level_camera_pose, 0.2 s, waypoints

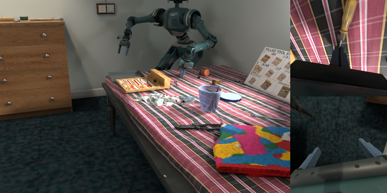R -224 487 2584, -25 94 -22, -67 0 75, 110. L 288 552 1992, -26 96 1, 96 26 -3, 3. Base. Camera 575, 0 34 94, 100 0 0
R444622896475594478433500575110 L572638748474596501596526497003 B500500500

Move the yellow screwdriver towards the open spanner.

L572639748474596501596526497000
